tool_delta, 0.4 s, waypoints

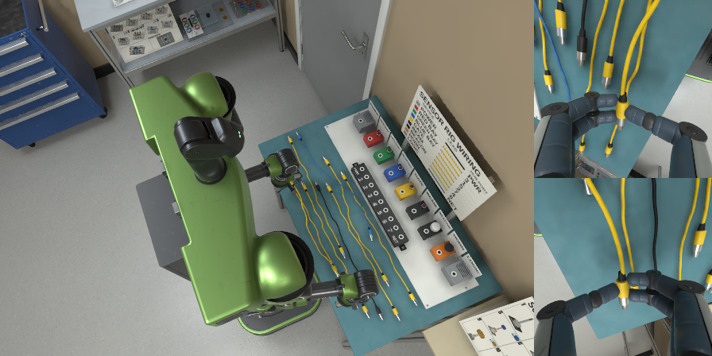R 154 1546 149, 23 97 -1, 92 -21 32, 8, tips 0 -12 126, 12 13 129, -12 12 129. L -68 1546 626, 28 94 19, -80 34 -49, 7, tips 0 10 125, 12 -14 131, -12 -14 130. Base. Camera 2434, -10 92 39, 99 11 0

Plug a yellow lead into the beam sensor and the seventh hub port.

R518591438471506522492t500514492i500488494m500487493 L533436438513509469493t500489494i500513493m500513493 B500500500
